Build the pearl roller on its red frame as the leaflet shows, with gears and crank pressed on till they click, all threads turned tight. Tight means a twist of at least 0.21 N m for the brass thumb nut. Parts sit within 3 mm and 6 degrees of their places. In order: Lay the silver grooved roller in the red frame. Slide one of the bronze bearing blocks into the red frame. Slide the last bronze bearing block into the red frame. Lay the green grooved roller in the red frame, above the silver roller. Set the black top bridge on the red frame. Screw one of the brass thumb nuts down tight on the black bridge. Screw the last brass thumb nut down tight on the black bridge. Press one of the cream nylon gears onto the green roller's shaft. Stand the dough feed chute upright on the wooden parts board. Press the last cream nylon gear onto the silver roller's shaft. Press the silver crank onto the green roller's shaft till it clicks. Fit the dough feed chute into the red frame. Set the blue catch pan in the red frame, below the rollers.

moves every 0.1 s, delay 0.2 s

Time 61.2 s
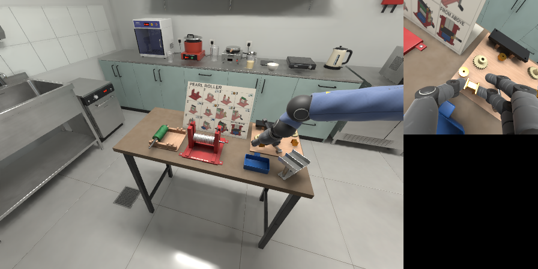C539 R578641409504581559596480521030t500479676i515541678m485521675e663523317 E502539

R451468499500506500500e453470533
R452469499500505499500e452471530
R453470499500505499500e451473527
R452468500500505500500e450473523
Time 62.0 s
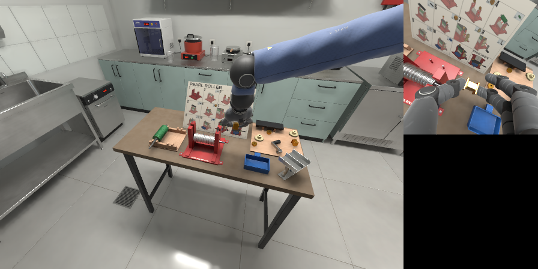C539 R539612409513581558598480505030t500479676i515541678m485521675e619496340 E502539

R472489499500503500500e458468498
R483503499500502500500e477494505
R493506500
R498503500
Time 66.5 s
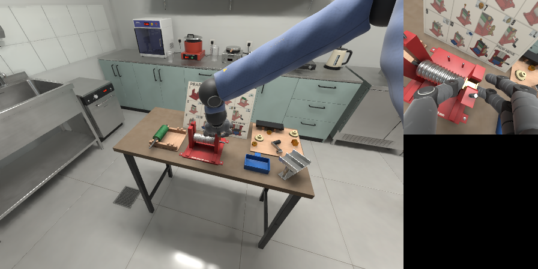C539 R523632409513581558598481505032t500475677i515541678m485519674e597495349 E502539

Rt500516495
hold
Rt500502501m500486495
R498499499t500499500m500495498
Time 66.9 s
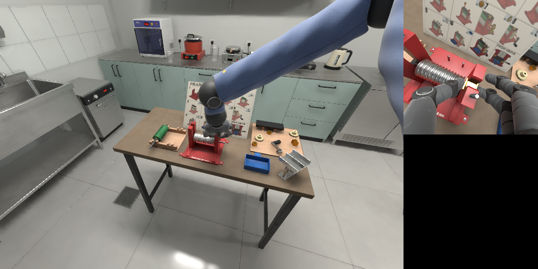C539 R523632409513581558598481505031t500476676i515541678m485519674e597495350 E502539

R498500499t500499499i500501500m500500499
Rt500498499i500503500m500501500
Rt500497500m500502500
Ri500501500
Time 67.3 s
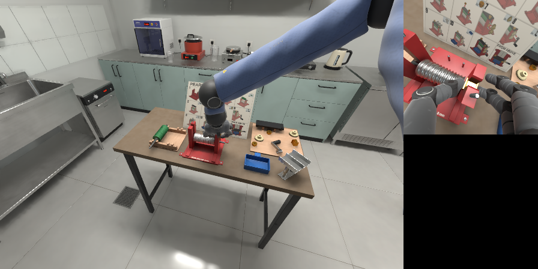C539 R523632409512581558598481505034t500475675i515541678m485522675e597495350 E502539

R499498499t500496500i500497500
R499495496i500495500
R498489492i500493500
R496480485i500493500e498484492
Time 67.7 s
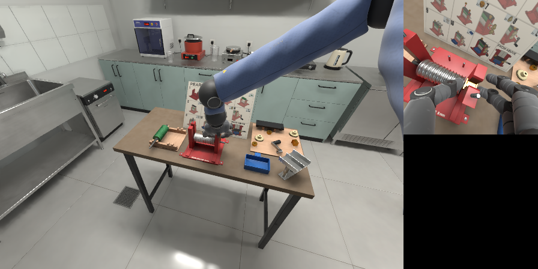C539 R523632408512581558598481505037t500472675i515541678m485523675e597495349 E502539

R494471480t500495501m500506502
R495460482t500495501m500508503
R499454487500501499500t500495501m500509503
R512459499500505499500
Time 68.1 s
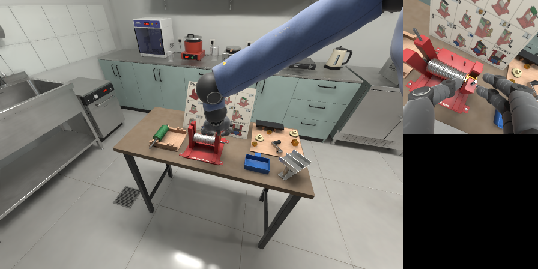C539 R521620401512580558598481505040t500468676i515534678m485527676e597485344 E502539

R526470513499510500500m500504501e517487485
R542489523499514500500m500502500e520500493
R552506526500517500500e517512501
R556514526500519500500e516516504
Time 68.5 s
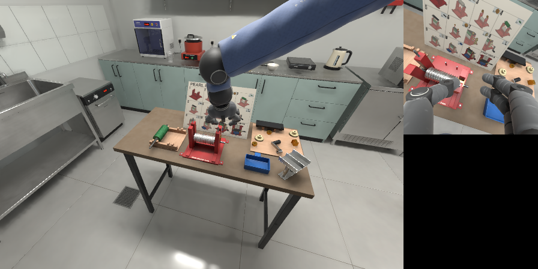C539 R533608406520581555598481492045t500466676i515534678m485533678e603479338 E502539

R557515523500519499500
R556514519500519499500
R556513517501520499500
R557513514501520499500e512517505
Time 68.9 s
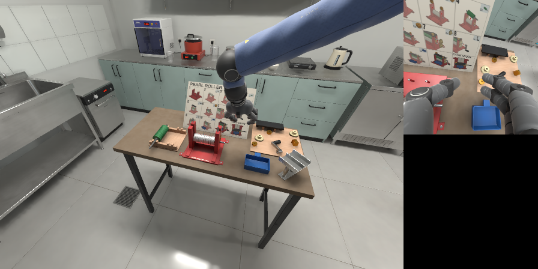C539 R558614416535581547592481465045t500466676i515534678m485533678e611486339 E502539

R556515511500519499500e512517504
R555514509500519499500e513519504
R555514506500519499500e514520504
R555514503500519499500e514519503
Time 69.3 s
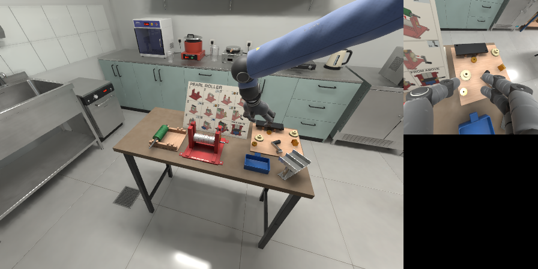C539 R584621422547581534577481440045t500466676i515534678m485533678e617492340 E502539

R555514501501519499500e514519503
R554514497501519499500e515520502
R554513495500519500500e516520501
R552513492500518500500
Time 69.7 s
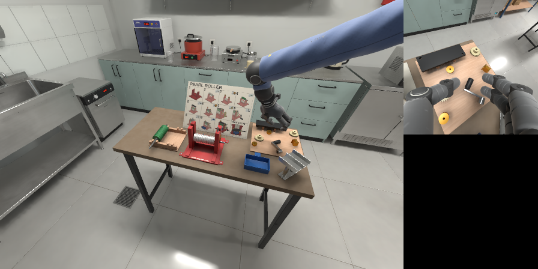C539 R609628422556581519556480420045t500466676i515534678m485533678e624500340 E502539

R548513491500517499500
R535517492500513499500
R520520494500508499500
R509514496
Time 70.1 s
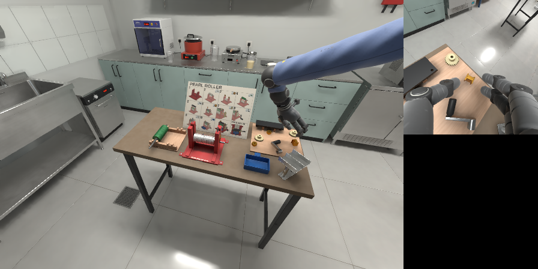C539 R629636419558581504535480408045t500466676i515534678m485533678e630507339 E502539

hold
R499499499
hold
hold
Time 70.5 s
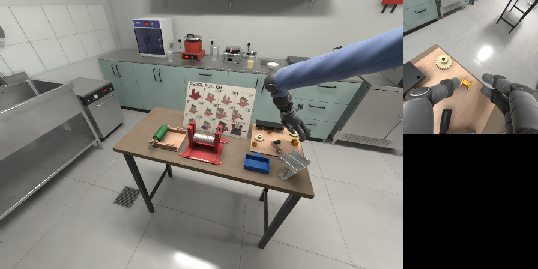C539 R632640418559581503532480407045t500466676i515534678m485533678e631510340 E502539

R502502501500501500500
R506505503500502500500
R506506504
R504507503
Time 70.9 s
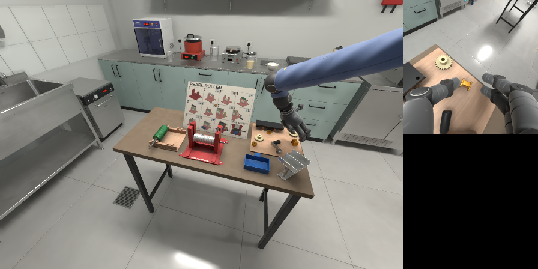C539 R634641419559581502531480407045t500466676i515534678m485533678e631512341 E502539

R501512500
R499517499e496513507
R499516499
R499513499
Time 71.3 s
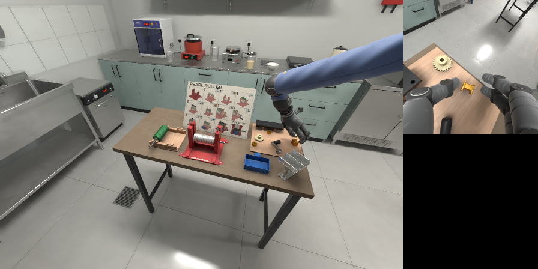C539 R635647420559581501530480407045t500466676i515534678m485533678e630515343 E502539

R499509499
R499506499
hold
hold
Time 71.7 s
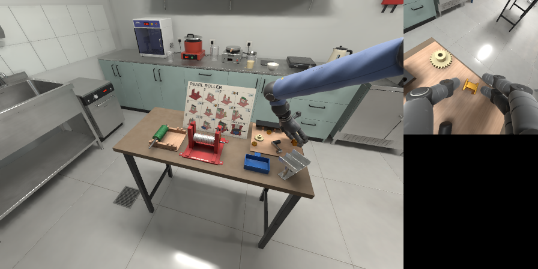C539 R635652420559581502530480407045t500466676i515534678m485533678e630518344 E502539

hold
R499498499500501500500
Rt500510500i500507499m500489500
Rt500512500i500507500m500483496
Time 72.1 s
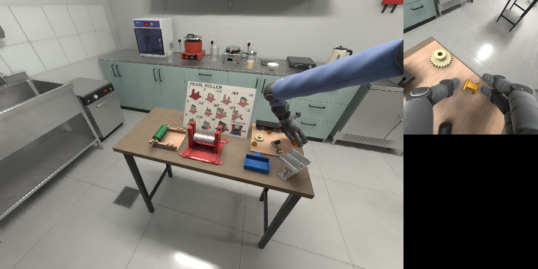C539 R635653420559581501530480407045t500466676i515534678m485533678e630518344 E502539

Rm500482494
Rt500505500m500482493
Rt500505500m500483493
Rt500508499m500483493
